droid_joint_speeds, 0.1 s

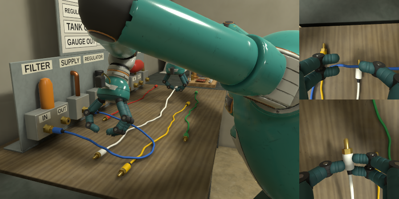R joints 140 100 -109 125 -86 91 55, 417 -381 61, -2 -26 -96, -100 10 -1, 8, tips 0 -14 129, 12 12 130, -12 10 130. L joints 137 69 -100 119 -84 101 69, 456 252 79, 4 48 -87, 100 -10 -1, 30, tips 0 24 130, 12 -23 131, -12 -23 131. Torso joints 339. Base. Camera 163 751 325, 31 -91 -26, -94 -33 1

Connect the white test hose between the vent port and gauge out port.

[0.20, -0.34, 0.25, 0.05, 0.28, 0.53, 0.39, 1.00, 0.000, 0.000, 0.000, 0.000, 0.000, 0.000, 0.000, 0.000, 0.000, 0.00, -0.01, 0.00, -0.01, 0.00, 0.00, 0.01, 0.76, 0.000, 0.000, 0.000, 0.000, 0.000, 0.000, 0.000, 0.000, 0.000, 0.001, 0.000, 0.000, 0.00]
